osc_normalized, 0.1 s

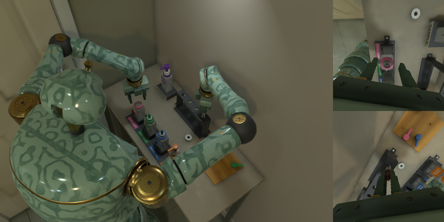R 537 -183 1007, 1 1 -100, -93 -36 -1, 11. L 446 115 976, 0 0 -100, 78 -62 0, 55. Base. Camera -161 -427 2025, 48 31 -82, 53 -85 -1

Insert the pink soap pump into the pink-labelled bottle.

[-0.004, -0.001, 0.153, 0.005, -0.002, 0.000, 0.86, 0.076, 0.081, -0.043, 0.000, 0.000, 0.000, 0.09, 0.000, 0.000, 0.000]
